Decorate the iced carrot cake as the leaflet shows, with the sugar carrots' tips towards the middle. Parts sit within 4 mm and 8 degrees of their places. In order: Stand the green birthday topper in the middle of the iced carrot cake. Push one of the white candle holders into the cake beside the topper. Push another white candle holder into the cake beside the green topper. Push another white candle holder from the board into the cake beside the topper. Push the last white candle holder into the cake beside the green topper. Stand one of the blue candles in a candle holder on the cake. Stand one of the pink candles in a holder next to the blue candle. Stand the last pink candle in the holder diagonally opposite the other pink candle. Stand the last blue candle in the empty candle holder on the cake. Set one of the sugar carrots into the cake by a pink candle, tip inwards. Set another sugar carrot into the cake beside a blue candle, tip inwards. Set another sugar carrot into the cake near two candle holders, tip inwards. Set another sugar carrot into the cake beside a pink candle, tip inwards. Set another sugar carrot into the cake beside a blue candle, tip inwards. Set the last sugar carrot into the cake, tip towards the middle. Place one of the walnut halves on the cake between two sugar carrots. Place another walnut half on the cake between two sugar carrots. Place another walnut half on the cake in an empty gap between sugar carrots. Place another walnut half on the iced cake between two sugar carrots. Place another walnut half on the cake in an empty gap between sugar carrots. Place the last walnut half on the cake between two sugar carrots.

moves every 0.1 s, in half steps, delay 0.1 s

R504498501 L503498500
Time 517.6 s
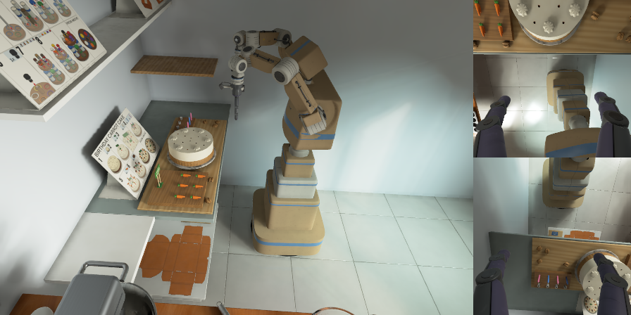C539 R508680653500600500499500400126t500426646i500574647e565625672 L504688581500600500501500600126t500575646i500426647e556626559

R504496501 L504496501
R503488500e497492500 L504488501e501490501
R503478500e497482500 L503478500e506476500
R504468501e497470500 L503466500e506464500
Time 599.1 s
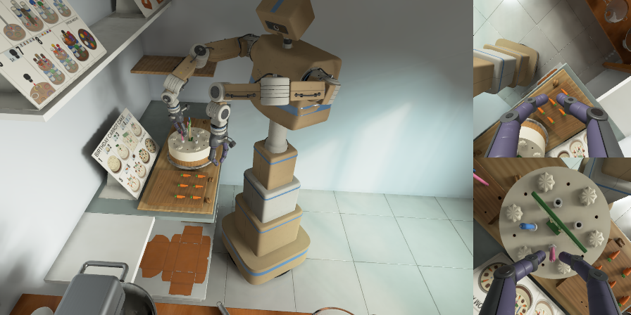C539 R432719575513598512566500425020t500482647i500518647e458626604 L486696487500600500434500425012t500515646i500486647e534607470

R506410520497506503500
R504406542496510504500t500499500e483422567
R502432579496512504500e478436598
R501470615496512502500e477464622
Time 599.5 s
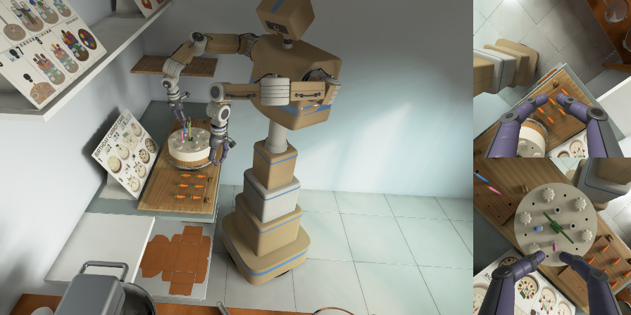C539 R432702578510599509564501423021t500481646i500519647e455613614 L486696487500600500434500425012t500515646i500486647e534607470

R499502629496510502500
R496518629496510504500
R499542620497510506500
R500562608497510506500
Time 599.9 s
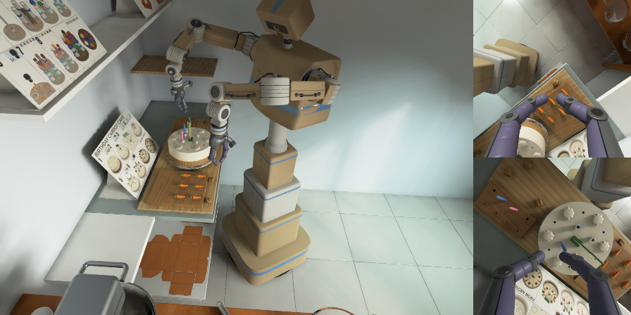C539 R432701602508600505558500418022t500481646i500519647e452609642 L486695487500600500434500425012t500515646i500486647e534607470

R501574598497510506500
R499584596496510504500
R499586593497510506500e516562570
R501584589497510506500e521566565 Le496500504
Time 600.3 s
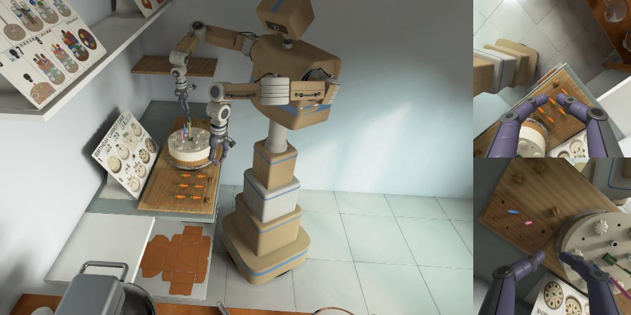C539 R431716624505600502552500414022t500481646i500519647e454618661 L486695487500600500434500425012t500515646i500486647e534607470

R499578582496510507500
R500570572497508506500
R501552542499504504500
R503538517
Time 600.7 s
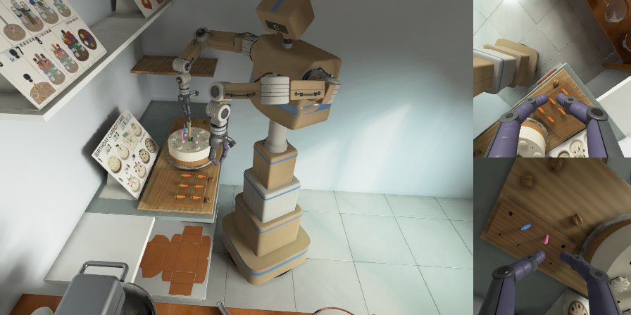C539 R431735642501600500546500411022t500481646i500519647e459630673 L486695487500600500434500425012t500515646i500486647e534607470

R503520503500500503500
hold
hold
hold
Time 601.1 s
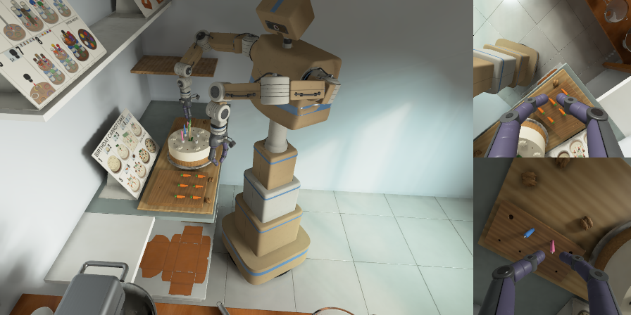C539 R430739643500600500545500411022t500481646i500519647e459632673 L486696487500600500434500425012t500515646i500486647e534607470

hold
hold
R503496497
R500496494
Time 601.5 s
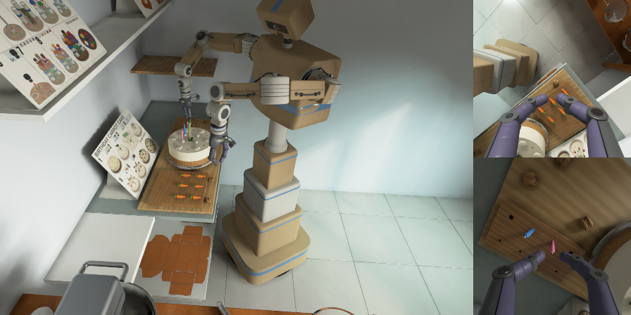C539 R430739643500600500545500411022t500481646i500519647e459632673 L486695487500600500434500425012t500515646i500486647e534607470

hold
R503496497
hold
hold
R503510500t500501500i500499500
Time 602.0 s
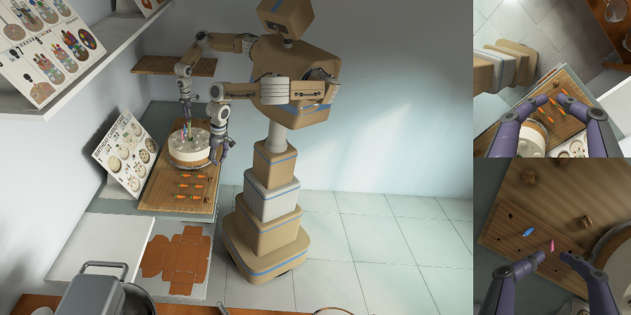C539 R430739643500600500545500411022t500481646i500519647e459632672 L486695487500600500434500425012t500515646i500486647e534607470

R503526497500502500500t500505498i500494498
R503538497t500501500i500499500
R503540497t500503499i500495499
R503536500t500501501i500499501
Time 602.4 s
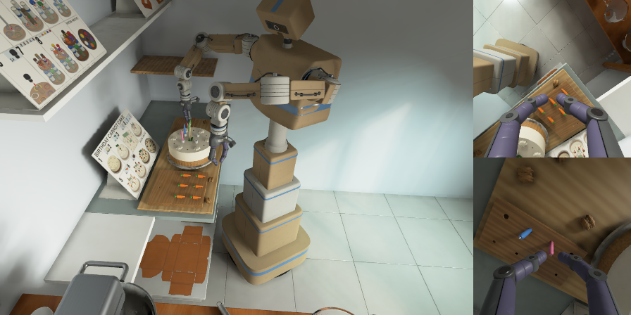C539 R430744642500600500545500411016t500484645i500516646e458635670 L486695487500600500434500425012t500515646i500486647e534607470

R503528500t500502499i500497499
R503514500t500499500i500501500
Rt500500501i500501500
Rt500500501i500501501
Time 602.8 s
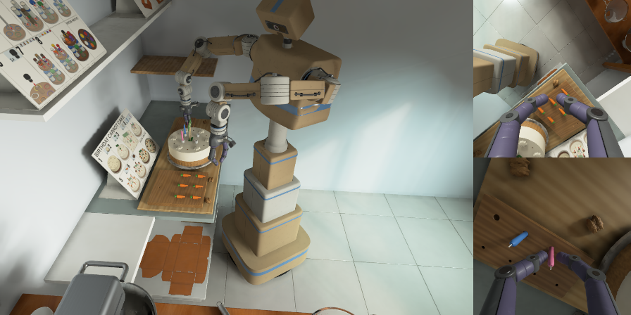C539 R430750642500600500545500411013t500485645i500514646e457639668 L486695487500600500434500425012t500515646i500486647e534607470

Rt500504501i500497501
Rt500506500
Rt500506500i500495500
Rt500506500i500495500
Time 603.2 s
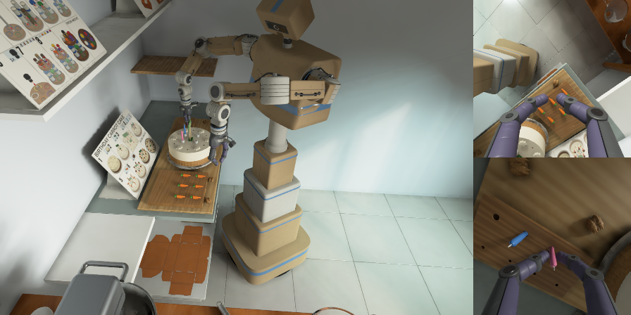C539 R430750642500600500545500411008t500489647i500513647e457639668 L486695487500600500434500425012t500515646i500486647e534607470

Rt500502499i500496499
Rt500504497i500492496
hold
Rt500507498i500492497
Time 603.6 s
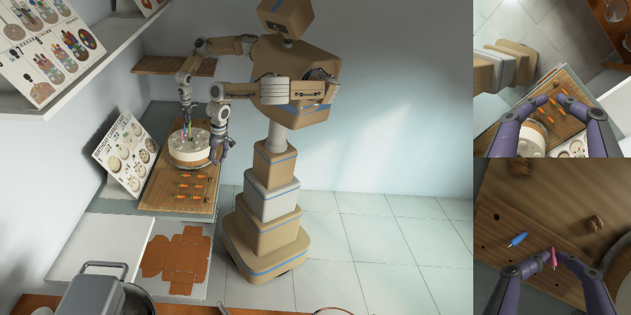C539 R430750642500600500545500411005t500489646i500511646e457639668 L486695487500600500434500425012t500515646i500486647e534607470

Rt500507498
hold
hold
R504476498
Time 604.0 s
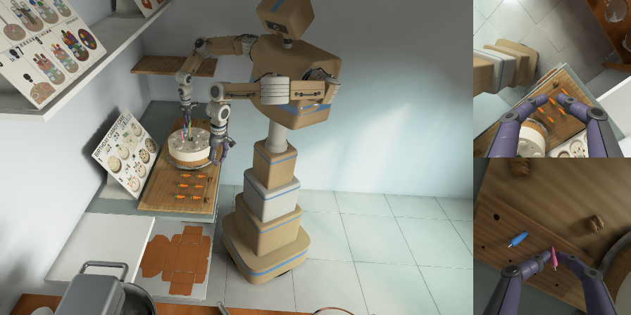C539 R430750642500600500545500411005t500490646i500512647e457639668 L486695487500600500434500425012t500515646i500486647e534607470

R506456497t500505498i500493497
R508440486t500504499i500494498
R515432470
R526422447
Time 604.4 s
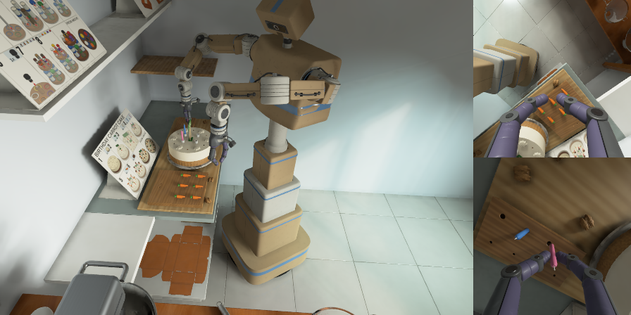C539 R431740640500600500545500411005t500490647i500512647e458633671 L486695487500600500434500425012t500515646i500486647e534607470

R534414427t500504498i500495498
R538412417
R540410414
R547420410t500503499e477462443 Le494502506
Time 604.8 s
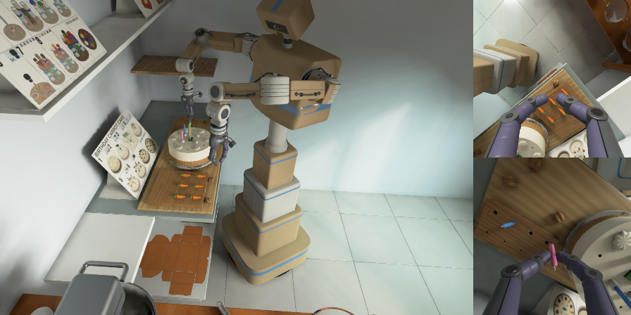C539 R437725626499600500545500411005t500490646i500512647e457628669 L486695487500600500434500425012t500515646i500486647e534607470

R557438405e476468430
R566462399e475482413
R568482397e478494401
R550494398i500495499
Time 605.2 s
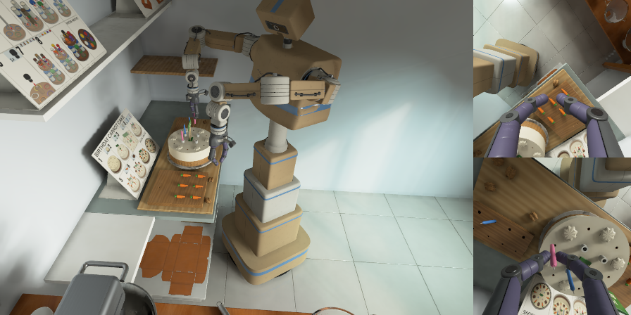C539 R449714603499600500545500411006t500490647i500512647e451621651 L486695487500600500434500425012t500515646i500486647e534607470

R526502406
R508512436
R503522467
R500516492
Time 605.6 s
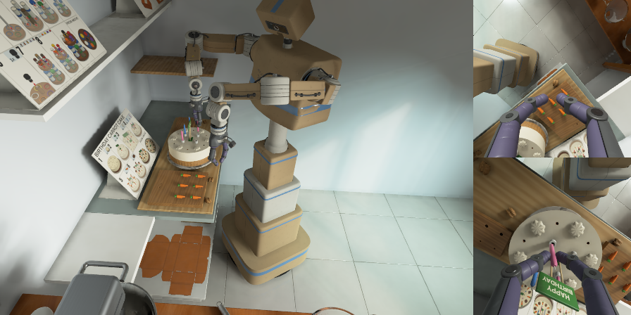C539 R452716590500600501545500411006t500490647i500512647e450623638 L486696487500600500434500425012t500515646i500486647e534607470

hold
R503498503
hold
R503498500t500505498i500493497
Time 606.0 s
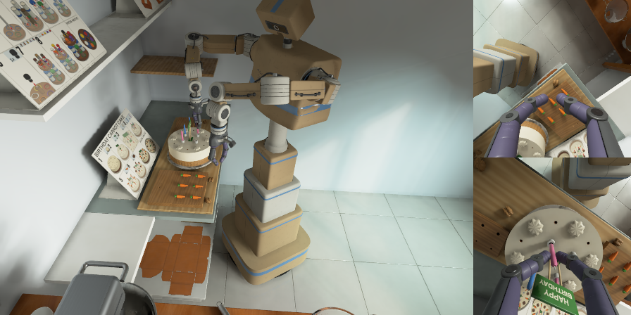C539 R452718589500600500545500411006t500490647i500512647e450624637 L486695487500600500434500425012t500515646i500486647e534607470

Rt500508497i500488495
hold
Ri500488495
hold
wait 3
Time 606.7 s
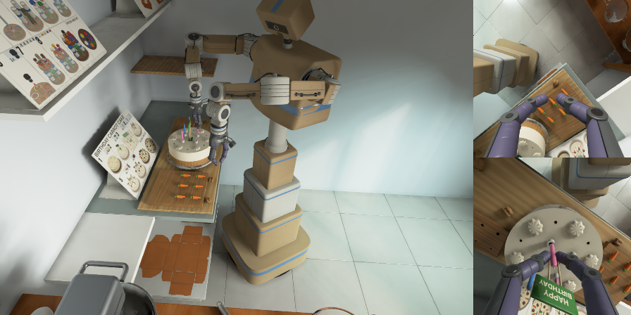C539 R452718589500600500545500411004t500491647i500511647e450624637 L486695487500600500434500425012t500515646i500486647e534607470

R503498503
hold
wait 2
R503500500
R501504501
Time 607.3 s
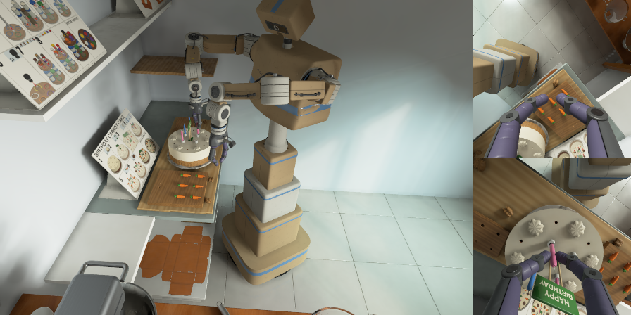C539 R452718589500600500545500411004t500491647i500511647e450625637 L486695487500600500434500425012t500515646i500486647e534607470

R500506503
R500504503
R501504501
R503504500
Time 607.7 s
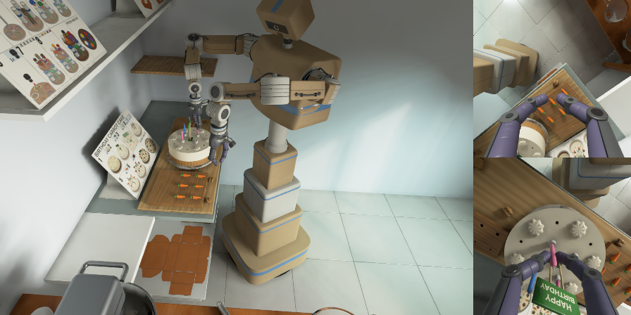C539 R452719590500600500545500411004t500491647i500511647e450625637 L486695487500600500434500425012t500515646i500486647e534607470

R503504500
R503506500
R503510500
R503510500
